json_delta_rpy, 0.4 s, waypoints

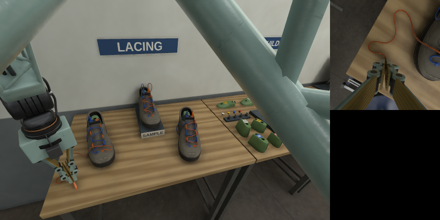R 716 410 43, 0 0 -100, 41 -91 0, 1. Camera 305 176 585, 79 -25 -56, -28 -96 3

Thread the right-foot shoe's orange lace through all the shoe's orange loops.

{"arm": {"position": {"x": 8.8, "y": 4.4, "z": -18.0}, "rotation": {"roll": 0.0, "pitch": -0.3, "yaw": 0.0}, "grip": 0.09}}
